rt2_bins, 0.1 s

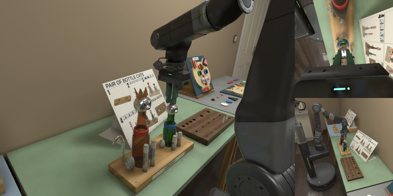R 384 -218 232, 1 0 -100, 98 -19 1, 14. Base. Camera 124 390 483, 48 -80 -35, -85 -53 5

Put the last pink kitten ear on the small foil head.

0 128 128 131 128 128 128 222 128 128 128
